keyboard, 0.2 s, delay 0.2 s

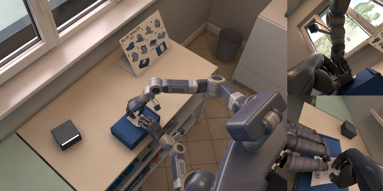R -29 1369 800, 3 100 2, -95 4 -31, 13, tips 14 34 123, 21 62 124, 4 64 124, -13 67 122, -28 70 110. L 10 1343 754, -67 43 61, 32 90 -29, 21, tips 15 -26 124, 21 -62 126, 4 -62 125, -12 -62 122, -28 -64 109. Base. Camera 1458, 0 83 56, 100 -1 0

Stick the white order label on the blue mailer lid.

R> z8 thumb 0 -1 0 L> d3 s3 x3 thumb 0 -1 0
